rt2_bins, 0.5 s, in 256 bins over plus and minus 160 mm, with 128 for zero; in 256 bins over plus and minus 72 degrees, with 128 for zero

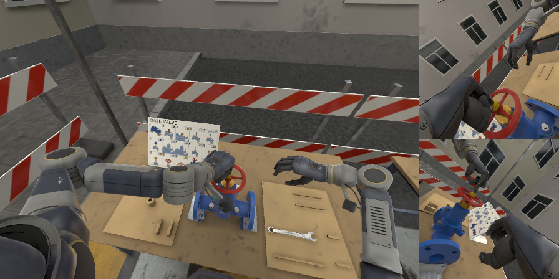R 475 -201 1023, 17 42 -89, 34 82 45, 40, tips 15 19 125, 21 74 125, 4 74 125, -12 75 122, -27 77 109. L 425 3 1077, 31 -19 -93, -80 48 -36, 0, tips 21 -44 81, 17 -51 126, 6 -44 75, -10 -40 67, -22 -39 60. Base. Camera 111 13 1540, 70 12 -70, 17 -99 0

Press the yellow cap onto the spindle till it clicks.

0 128 128 128 128 128 128 149 128 128 128 128 128 128 128 128 128 128 128 128 128 128 128 126 129 125 128 128 128 255 128 128 128 128 131 127 128 128 128 128 128 128 128 128 128 128 128 128
